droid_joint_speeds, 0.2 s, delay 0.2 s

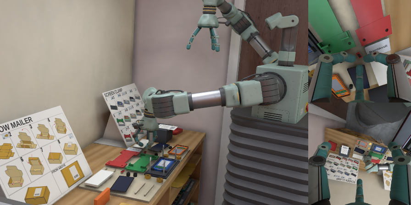R joints 133 9 -82 77 -106 143 113, 382 2 512, 0 0 -100, 0 100 0, 142, tips 0 -82 147, 71 41 147, -71 41 147. L joints 76 35 -86 89 -139 102 45, 557 200 43, 8 3 -100, 93 37 9, 21, tips 0 19 133, 16 -9 133, -16 -9 133. Torso joints 409. Base. Camera -282 1517 577, 51 -84 -20, -85 -53 6

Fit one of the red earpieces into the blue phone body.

[0.00, 0.00, 0.00, 0.00, 0.00, 0.00, 0.00, 0.00, 0.000, 0.000, 0.000, 0.000, 0.000, 0.000, 0.000, 0.000, 0.000, -0.01, -0.01, 0.00, -0.02, 0.00, -0.01, -0.01, 0.80, 0.000, 0.000, 0.000, 0.000, 0.000, 0.000, 0.000, 0.000, 0.000, 0.000, 0.000, 0.000, 0.00]
